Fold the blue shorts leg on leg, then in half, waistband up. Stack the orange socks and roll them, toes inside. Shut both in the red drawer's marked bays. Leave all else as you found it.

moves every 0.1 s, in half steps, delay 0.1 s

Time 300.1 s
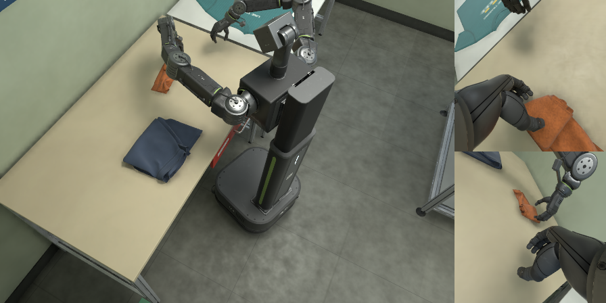C559 R508813605500600499405499470038t513514604i518565605m503564605r490565602l476567592e601753605 L453823580485590459454457422048t513491605i517430606m503430605r490429602l478431593e465766509

L501538496
L501528496499500501500
L501516496
hold
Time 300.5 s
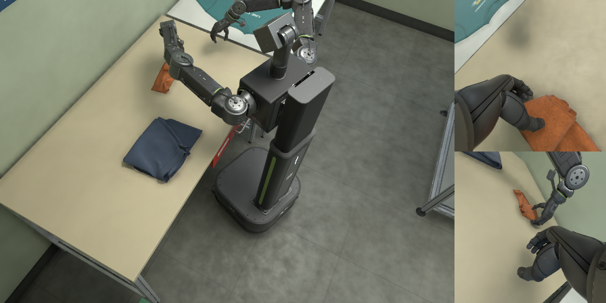C559 R508813605500600499405500470038t513514604i518565605m503564605r490565602l476567592e601753605 L453829580483589457454454424049t513491605i517430606m503430605r490429602l478431593e467769511

hold
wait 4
L499498496
hold
hold
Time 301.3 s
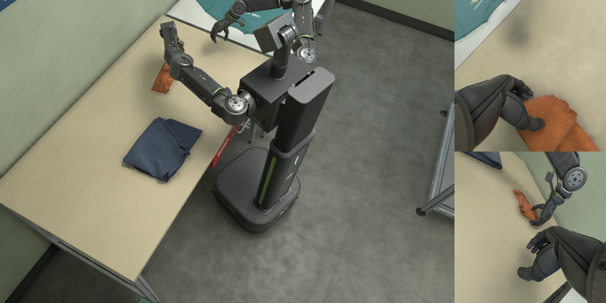C559 R508813605500600499405499470038t513514604i518565605m503564605r490565602l476567592e601753605 L453830580483588457455454424049t513491605i517430606m503430605r490429602l477431593e467770511

L501498496
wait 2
L498500493508500497500t500495500i500504500m500505500r500505500l499499499
L497502489517500491500l499499499
L496504487520500488500t500495500i500504500m500505500r500505500l499498498
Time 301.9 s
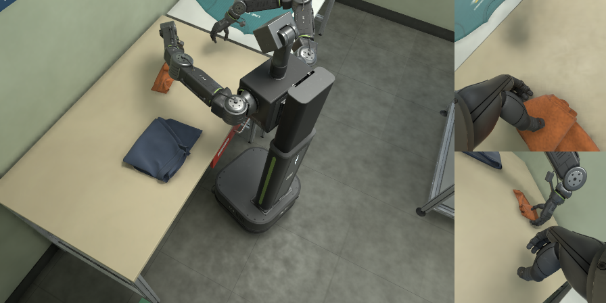C559 R508813605500600499405499470038t513514604i518565605m503564605r490565602l476567592e601753605 L452830580483589458455455423047t513490605i517431606m503431605r490430602l477431593e466770511

L496504487518500490500t500496500i500505500m500505500r500505500
L497504489513500493500t500496500i500505500m500505500r500505500
L497502492t500496500i500506500m500505500r500505500l500502499
L497502492499500501500t500496500i500506500m500505500r500505500l500505500
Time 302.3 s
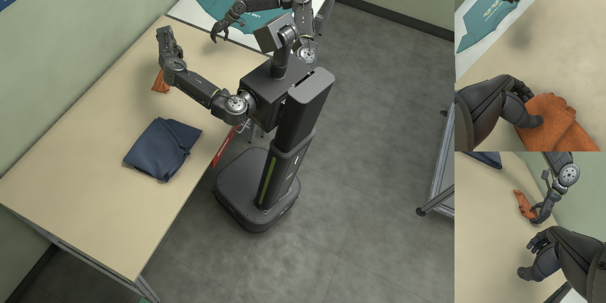C559 R508813605500600499405500470038t513514604i518565605m503564605r490565602l476567592e601753605 L452831578488594467452466419035t513485605i517437606m503437605r490437602l477430592e460770504

L497500492493500504500t500495500i500506500m500505500r500505500l500506500
L498500493489500506500t500495500i500506500m500505500r500505500l500506500
L498498493489500506500t499495500i500506500m500505500r500505500l500506500
L498498493t499494500i500506500m500505500r500505500l500506500
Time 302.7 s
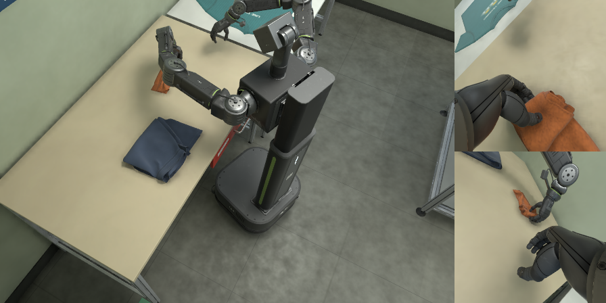C559 R508813605500600499405500470038t513514604i518565605m503564605r490565602l476567592e601753605 L451832577487593465453463420024t513481605i517444606m503443605r490443602l477436591e461770504

L498496490t500494500i500507500m500505500r500505500l500505500
L497496489506500497500t500494500i500507500m500505500r500505500l500505500
L496494487513500493500t500493499i500507499m500505500r500505500l500505500
L496492487514500491500t500493499i500508499m500506500r500505500l501505500
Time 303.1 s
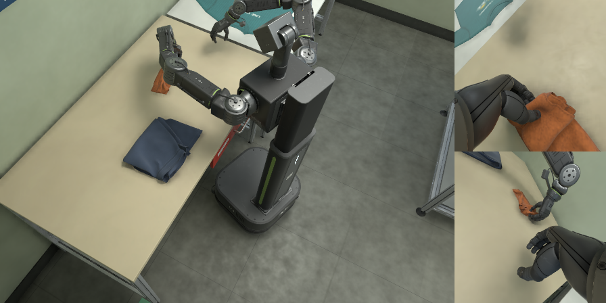C559 R508813605500600499405499470038t513514604i518565605m503564605r490565602l476567592e601753605 L451831576486592463453460421013t513476605i517451606m503449605r490449602l476443592e461770504

L497490489513500493500t500492499i500508499m500506500r500505500l501505500
L498492493m500506499r500505500l500505500
Lt500497499i500508497m500506499r500506500l500504500
Li500503499m500507499r500506500l500505500
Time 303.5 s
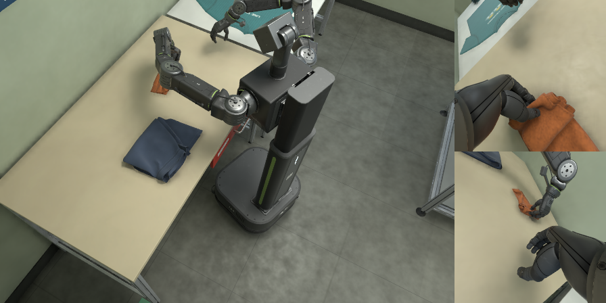C559 R508813605500600499405500470038t513514604i518565605m503564605r490565602l476567592e601753605 L450830575490595469452468418005t513473606i518456606m503455606r490455603l477449592e457770499

Lr500506499l500505500
Lt501481495i499508497m501503498l500509500
Lt503469488i498514494m501505496
Lt504460480i497520490m501508494r500501500
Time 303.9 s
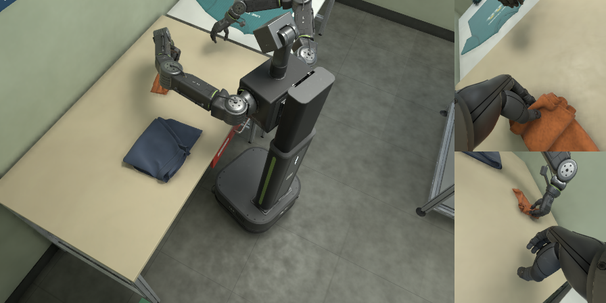C559 R508813605500600499405500470038t513514604i518565605m503564605r490565602l476567592e601753605 L450830575490595470452469418004t513476606i518459605m503459606r489461602l476456592e457770499

hold
Lt504462480
hold
Lt504462480
Lm502510495
hold
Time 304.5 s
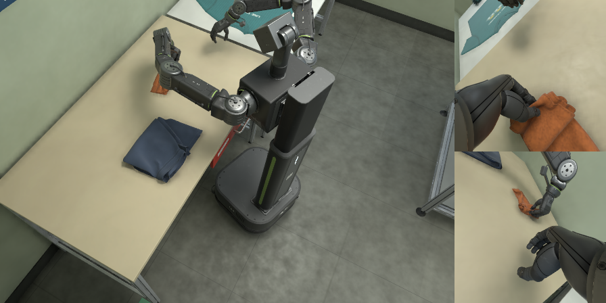C559 R508813605500600499405500470038t513514604i518565605m503564605r490565602l476567592e601753605 L450830575490595470452469418002t513473605i518458605m503458605r489461603l477461592e457770499

Lt504462480
Li496521489
hold
hold
Lt504461480
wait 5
L501498496501498499500
L500496494504498499500
L497490492507498496500
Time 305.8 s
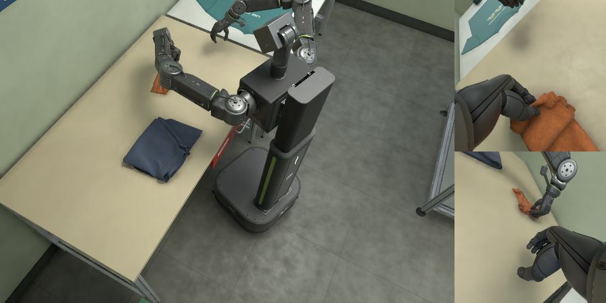C559 R508813605500600499405500470038t513514604i518565605m503564605r490565602l476567592e601753605 L450830575490595470452469418002t513472605i519457606m501458606r489461603l477461592e457770499

L497486489511498494500
L494480486515498490500
L494478483520498488500
Re497502500 L491478480524496487500e476502450
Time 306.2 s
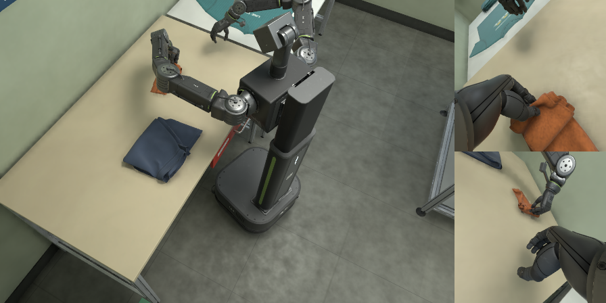C559 R508813605500600499405499470038t513514604i518565605m503564605r490565602l476567592e601753605 L449828574494597475452475416001t513472605i519457606m501458606r489461603l477461592e455770495

L493478479527496487500
L491480478528494485500
L494482477527494484500
L494484477528494483500i496523488
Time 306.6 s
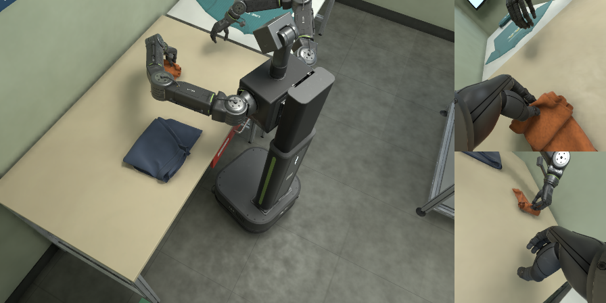C559 R508813605500600499405499470038t513514604i518565605m503564605r490565602l476567592e601753605 L448824571503600492453494412001t514471605i519457606m501458606r489461603l477461592e450770485

L492486476528494485500
L491486475528494485500
L491488472528494485500
L491490469528492485500m503511494
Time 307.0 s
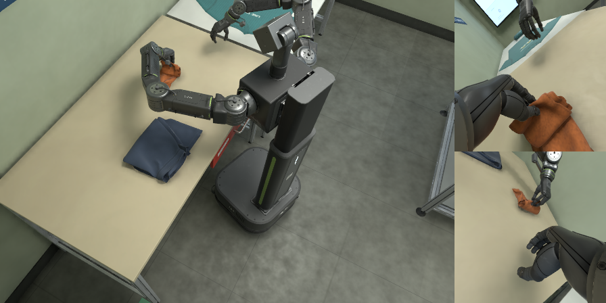C559 R507813605500600499405500470038t513514604i518565605m503564605r490565602l476567592e601753605 L447822568512599509456513411001t513471605i518456606m501458606r489461603l477461592e447774474

L491490466529492487500
L489492465529494487500
L489494465529494487500
L489498465529494487500e503530445
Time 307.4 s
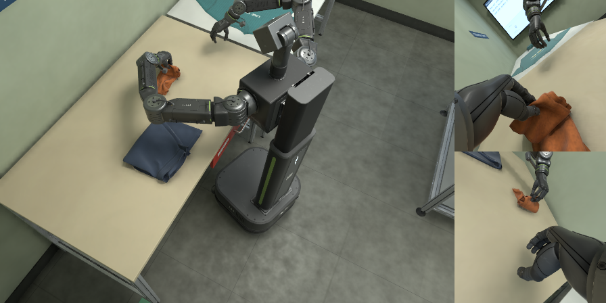C559 R507813605500600499405500470038t513514604i518565605m503564605r490565602l476567592e601753605 L445820563519595527462532413001t514471605i518456606m504457607r489461603l477461592e446779462

L489502462529494487500
L489506462528494488500
L488510461528494488500
L488514461528494488500e518556456
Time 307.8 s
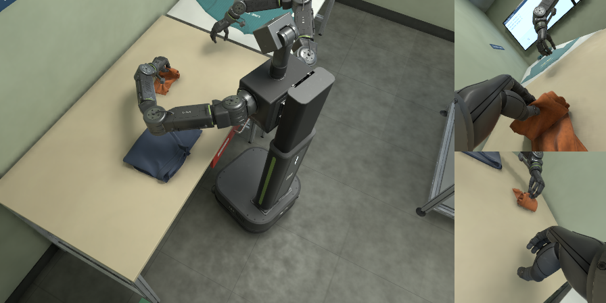C559 R507813605500600499405500470038t513514604i518565605m503564605r490565602l476567592e601753605 L443820557524587543468549419001t514471605i518456606m504457607r489461603l477461592e447785452

L489518462528494488500e523562456
L492520465524494490500e522556466
L492520470518496493500e519544474
L494518475513496496500e515534481
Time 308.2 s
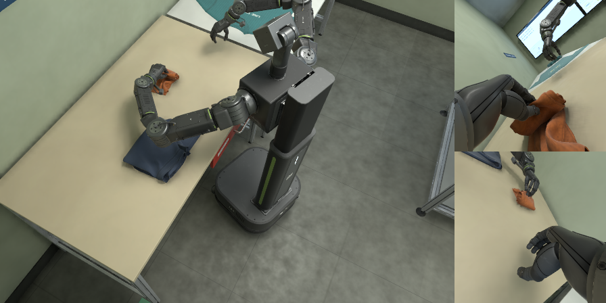C559 R507813605500600499405500470038t513514604i518565605m503564605r490565602l476567592e601753605 L441823551528577557475563427001t514470605i518456606m504457607r489461603l477461592e450794444

L495516482510498498500e512528487
L498512487507498498500e510522493
L500508492e507518498
hold
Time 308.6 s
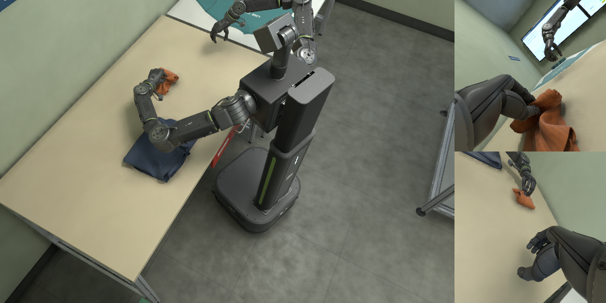C559 R507813605500600499405500470038t513514604i518565605m503564605r490565602l476567592e601753605 L440826549528574562477568430001t514470605i518456606m504457607r489461603l477461592e452799441

hold
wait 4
L501498501
hold
hold
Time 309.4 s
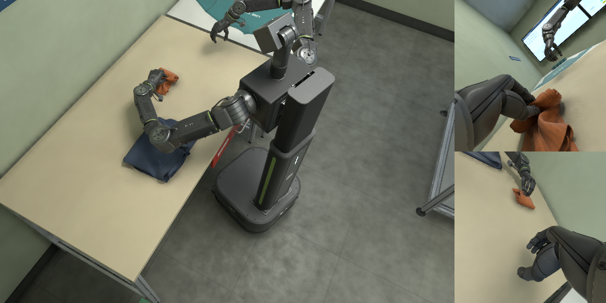C559 R507813605500600500405500470038t513514604i518565605m503564605r490565602l476567592e601753605 L440826548528573562477568430001t514470605i518456606m504457607r489461603l477461592e453800440

L503498500
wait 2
L501500496487500504500t504464481i496523488l500499500
L501502493472500509500t502476489i498512494m500503496r499493501l497494502e490478504
L500502492462500513500t499501499i499493500m499484501r498481501l497482502
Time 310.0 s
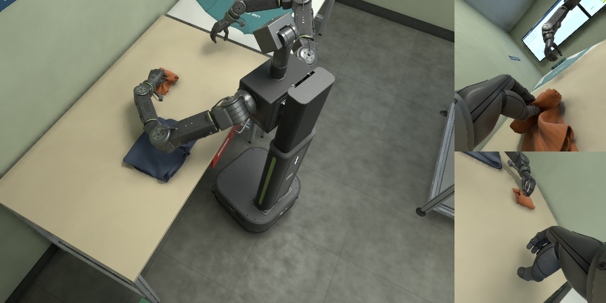C559 R507813605500600500405500470038t513514604i518565605m503564605r490565602l476567592e601753605 L440826548527575561477566429001t514470605i519456606m504457607r489461603l477461592e453800441

L501500493458500515500t499519500i499479500m500479500r499475501l500472500
L498496493456500514500t500524499i500479499m500478498r500480499
L498494493456500514500t500521499i500482498r502489499
L498494493455500515500t500509500i500491499m500493499r502492498l502493499
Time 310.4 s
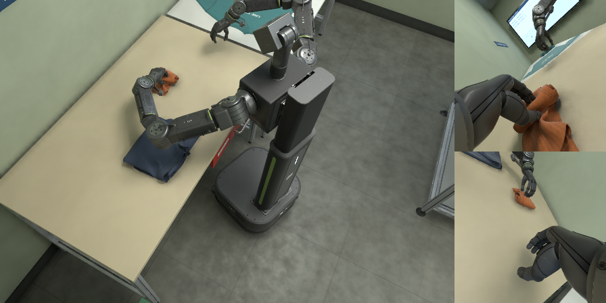C559 R507813605500600500405500470038t513514604i518565605m503564605r490565602l476567592e601753605 L440827547521589541472546416032t513483605i517439606m503437607r488438604l475435593e450793442

L500494494456500516500t500502500i500497500r501495499
L500494494458500515500
L500494494461500515500t500499500
L500494494463500512500
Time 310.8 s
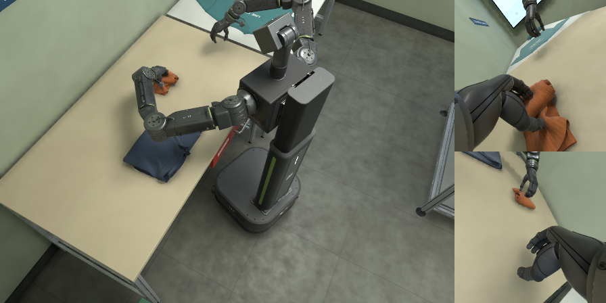C559 R507813605500600500405500470038t513514604i518565605m503564605r490565602l476567592e601753605 L439827545513598516469520407049t513491604i517430605m503430605r489431602l477428592e448786447

L500494494466500512500
L500492494468500510500e494468535
L500492494470500510500e494466538
L500490494475500509500
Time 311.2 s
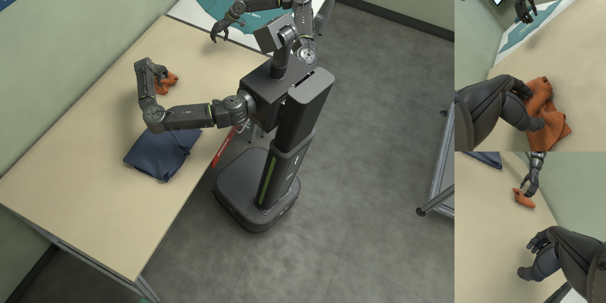C559 R507813605500600500405500470038t513514604i518565605m503564605r490565602l476567592e601753605 L438826543506600495468497405048t513491605i517431606m503430606r489430602l477428592e446782453

L500490494482500507500
L500492494489500506500
L501496496494500503500
hold
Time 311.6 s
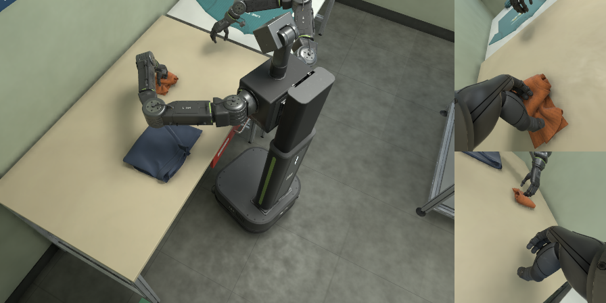C559 R507813605500600499405500470038t513514604i518565605m503564605r490565602l476567592e601753605 L438825542502598483469484406048t513491605i517431606m503430606r489430602l477428592e446778457

hold
hold
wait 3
L503490500497500500500
L503482503496500501500
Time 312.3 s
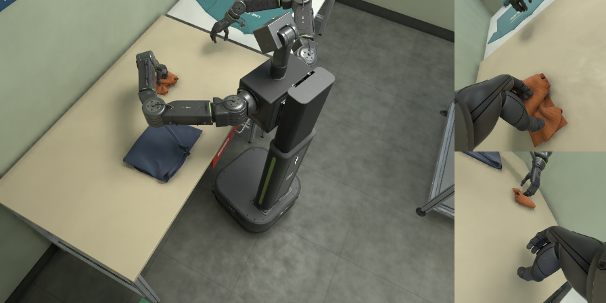C559 R507813605500600499405500470038t513514604i518565605m503564605r490565602l476567592e601753605 L438825542501598482469483406048t513491605i517431606m503430606r489430602l477428592e446778457

L504470507490500504500
L506464511487500504500e498470537
L507470518485500505500e499466544
L510480524485500505500e504470548
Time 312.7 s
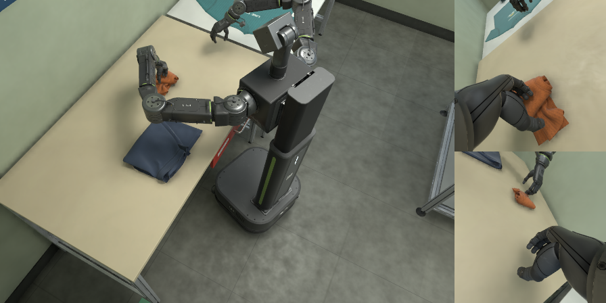C559 R507813605500600500405500470038t513514604i518565605m503564605r490565602l476567592e601753605 L438820543499597476469477408048t513491605i517431606m503430606r489430602l477428592e445775460

L512490531486500506500e505468558
L515494539487500504500e508470564
L518496548487500504500e513466573
L519496552487500504500e518466573
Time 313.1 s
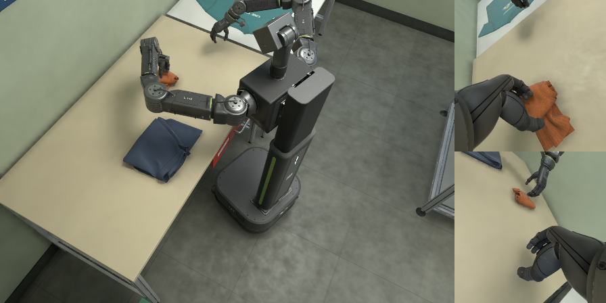C559 R507813605500600500405500470038t513514604i518565605m503564605r490565602l476567592e601753605 L440818549497594467470468410048t513491605i517431606m503430606r489430602l477428592e446769469

L518496545e517472566
L513496535494500503500e515484551
L509496520497500503500e510488530
Le506494517
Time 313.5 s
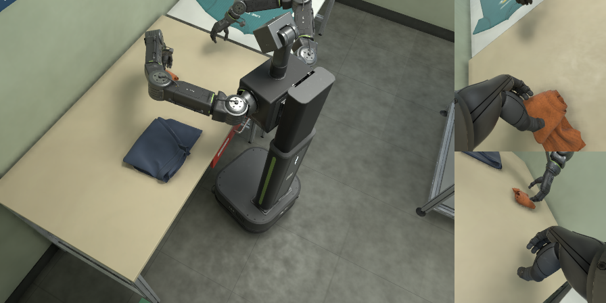C559 R508813605500600499405500470038t513514604i518565605m503564605r490565602l476567592e601753605 L443818557495592462470462412048t513491605i517431606m503430606r489430602l477428592e449764480

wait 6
L500500497
hold
hold
hold
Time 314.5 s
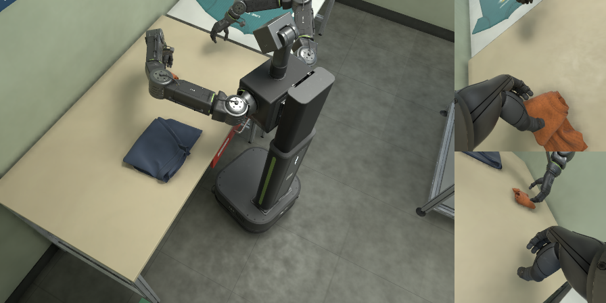C559 R507813605500600499405500470038t513514604i518565605m503564605r490565602l476567592e601753605 L443818557495592462471462412048t513491605i517431606m503430606r489430602l477428592e450763481

L503504500500506500500t500504500i500496500m500496500r500495500l500498500
L503510503499512501500
L504520507496520501500e510498530
L503526508496524501500r500499500l500499500e512498534
L503530506497520500500l500498500e510498530
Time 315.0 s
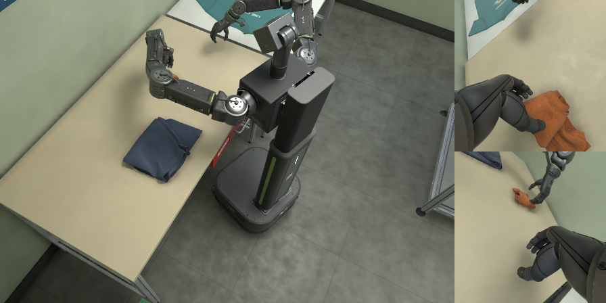C559 R507813605500600499405500470038t513514604i518565605m503564605r490565602l476567592e601753605 L443820558492592461466461415055t513494605i517427606m503427606r489426602l477426592e450764483

L501532501499512501500e506506520
L500534497501506501500e502510513
L500534494e500512506
L500530494
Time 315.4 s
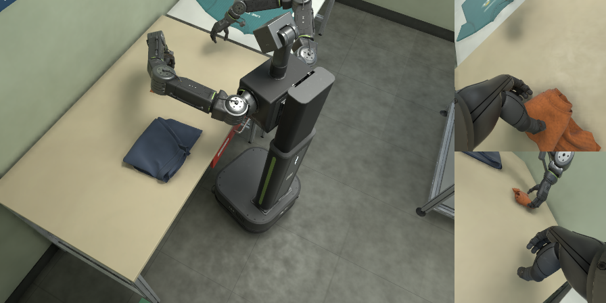C559 R508813605500600499405500470038t513514604i518565605m503564605r490565602l476567592e601753605 L443825559488591461458460419056t513495605i517427606m503426605r489426602l477426592e451764487

L501522496
L501512496
hold
hold
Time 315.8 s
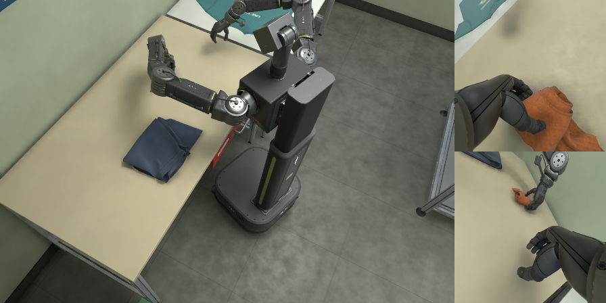C559 R507813605500600499405500470038t513514604i518565605m503564605r490565602l476567592e601753605 L443830559488591461458460419056t513495605i517427606m503426605r489426602l477426592e451765486

L500500497
hold
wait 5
L500500497503500497500t500495500i500504500m500505500r500505500l500504500
L497502494506500497500l500504500
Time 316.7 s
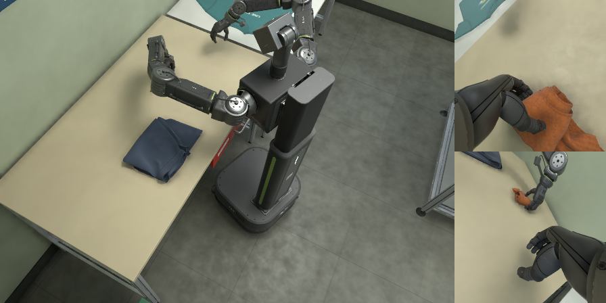C559 R508813605500600499405500470038t513514604i518565605m503564605r490565602l476567592e601753605 L443830558488592462458460419056t513495605i517427606m503426605r489426602l477426592e451766486

L497504492507500496500t500495500i500504500m500505500r500505500l500502499
L497504492506500497500t500496500i500504500m500505500r500505500l499499499
L498502493t500496500i500504500m500505500r500505500l499497498
L498500493499500501500t500496500i500505500m500506500r500505500l499496498
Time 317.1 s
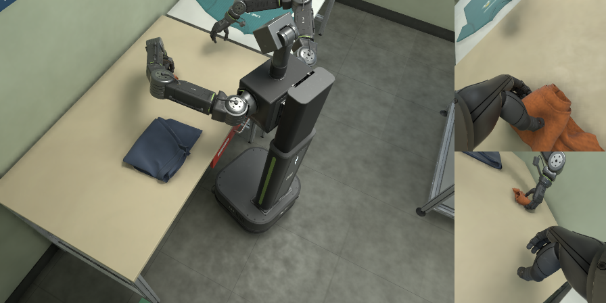C559 R507813605500600499405500470038t513514604i518565605m503564605r490565602l476567592e601753605 L442831557490593465457464417044t513490605i517432606m503433606r489433602l478432593e450767484

L498500493494500503500t500496500i500505500m500506500r500505500l499492498
L498498493492500503500t500496500i500506500m500506500r500505500
L498498493492500503500t500496500i500506500m500506500r500505500
L497498492494500503500t500495500i500506500m500506500r500505500
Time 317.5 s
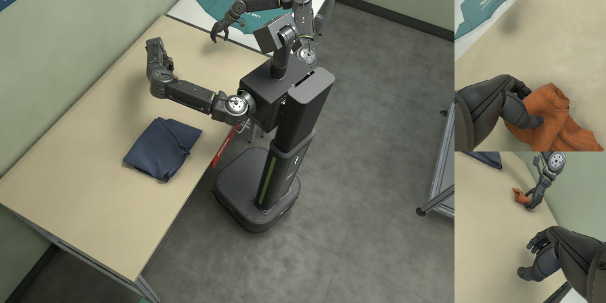C559 R508813605500600499405500470038t513514604i518565605m503564605r490565602l476567592e601753605 L442831557489592462457461418036t513486605i517437606m503439606r489438602l477426592e450766484

L497498492i500506500m500506500r500505500
L498496490503500500500t499495500i500506500m500506500r500505500
L497494489508500497500t499495500i500506500m500506500r500505500
L497492489511500494500t500494500i500507500m500506500r500505500
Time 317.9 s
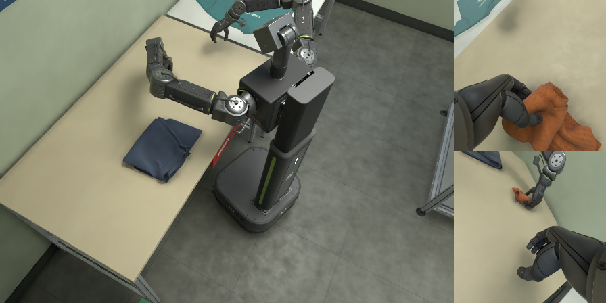C559 R508813605500600499405500470038t513514604i518565605m503564605r490565602l476567592e601753605 L441831555488591461458460419024t513482605i517445606m503447606r489445602l476424592e450766484

L497492489514500491500t500494499i500507499m500507499r500505500
L496492490515500493500t500493499i500508499m500507499r500505500
L497492492514500494500i500508499m500507499r500505500
L498492493511498494500t500498499m500506499r500505500
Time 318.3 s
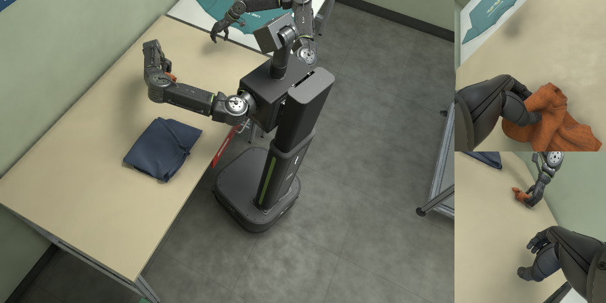C559 R507813605500600499405500470038t513514604i518565605m503564605r490565602l476567592e601753605 L440830554492595469456468416016t513480605i517451606m503453606r489450602l476424592e448767479

Li500507499m500507499r500505500
Li500508498m500507499r500506500
Lt500497500m500507499r500506500
Lt500495499i500503499m501503498r500506500
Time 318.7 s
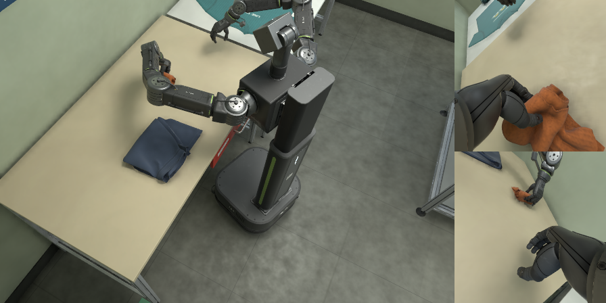C559 R507813605500600499405500470038t513514604i518565605m503564605r490565602l476567592e601753605 L440829554494596472456473415014t513484605i518456606m503458607r489456603l476424592e448767476

Lt501481496i499508497m501505497l501501500
Lt502468490i498515494m501508495
Lt504461485i498519491m501511494l501502501
Li497520490
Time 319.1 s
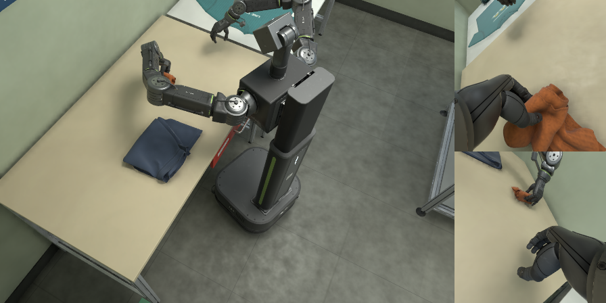C559 R507813605500600499405500470038t513514604i518565605m503564605r490565602l476567592e601753605 L440829554494596472456473415010t513481605i518458606m502459606r489460603l477426592e448767476

Lt504462484i497520490m503512494
hold
Li497520489
L500496497503500500500t504461483i497520489
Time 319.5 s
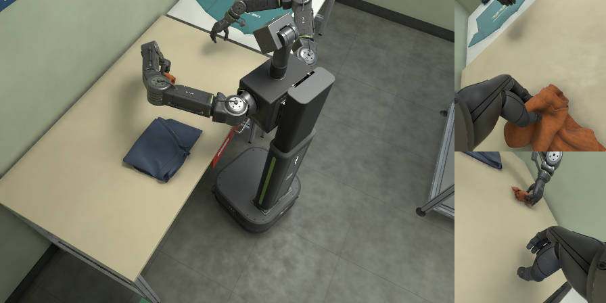C559 R507813605500600499405500470038t513514604i518565605m503564605r490565602l476567592e601753605 L440829554494596472456472415009t513481605i518459605m503460606r489460603l477427592e448767476

L500494494504500499500
L498490490508500497500i497521489
L497486489511500494500
L494480483515498493500
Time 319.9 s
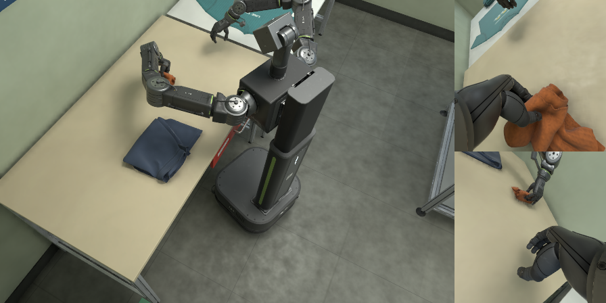C559 R507813605500600499405500470038t513514604i518565605m503564605r490565602l476567592e601753605 L440828553495597475456476414009t513480605i518458606m503459606r489460603l477427592e447768475

L494476480521498490500
L491474478524498490500
L491474475527498487500
L491476475527496487500e496510446
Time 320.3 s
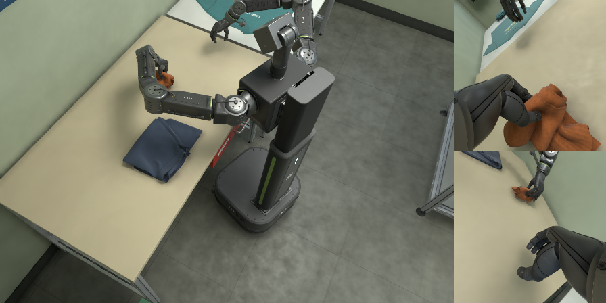C559 R507813605500600499405500470038t513514604i518565605m503564605r490565602l476567592e601753605 L439824550501599487455489411009t513480605i518458606m502459607r489460603l477427592e446769467

L492478476528496485500
L491480478528496485500
L492484476528496485500
L491488475527494487500
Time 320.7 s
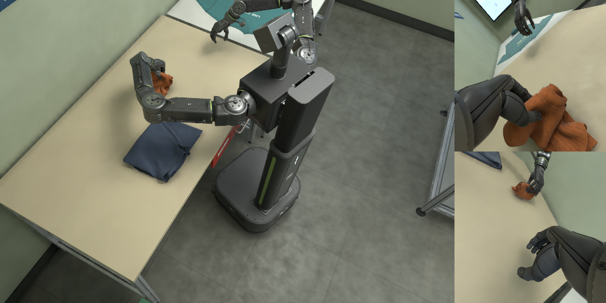C559 R507813605500600499405500470038t513514604i518565605m503564605r490565602l476567592e601753605 L437821547509599504457508410009t513480605i518458606m502459607r489460603l477427592e445771457

L491490472528494488500
L491494472528494488500
L492494470529496487500
L491496469529496487500
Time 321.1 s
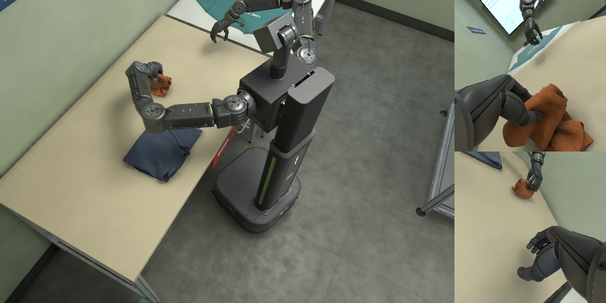C559 R507813605500600499405500470038t513514604i518565605m503564605r490565602l476567592e601753605 L436819543516596521461526411008t513479605i518458606m502459607r489459603l477427592e446775448

L490498468528496488500
L490500468528494488500
L491502466528494488500
L491506466528496488500
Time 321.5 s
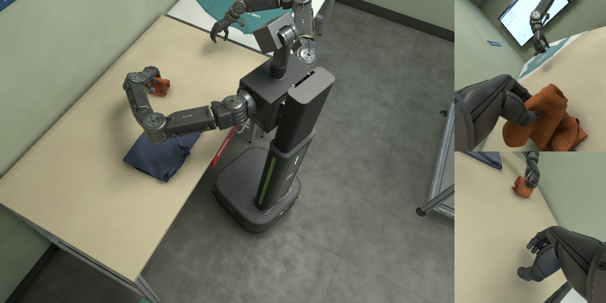C559 R507813605500600499405500470038t513514604i518565605m503564605r490565602l476567592e601753605 L434819538522590538466543416008t513479605i518458606m502459607r489459603l477427592e448779440

L492510465528496488500e516536466
L491516466528496488500e516542471
L491520466528496488500e517544477
L490522470525496491500e515536481
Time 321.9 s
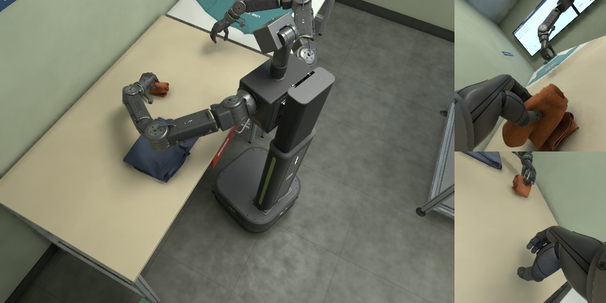C559 R507813605500600499405500470038t513514604i518565605m503564605r490565602l476567592e601753605 L432820533527581553472559424008t513479605i518458606m502459607r489459603l477427592e451785433

L492522476518496493500e514536488
L495522482513496496500e511530491
L498520487508496497500e510528496
L500514492507498498500e507524498
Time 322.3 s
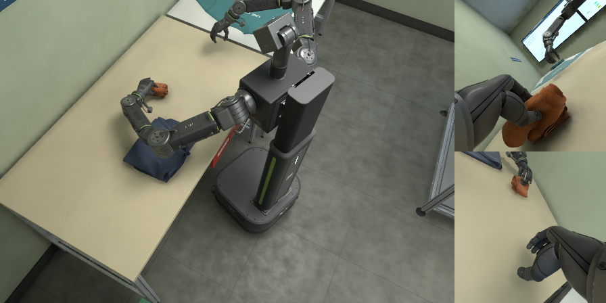C559 R507813605500600499405500470038t513514604i518565605m503564605r490565602l476567592e601753605 L431824529529573562476568430008t513479605i518457606m502459607r489459603l477427592e453791430

L501508493e504518501
L501504496
hold
hold
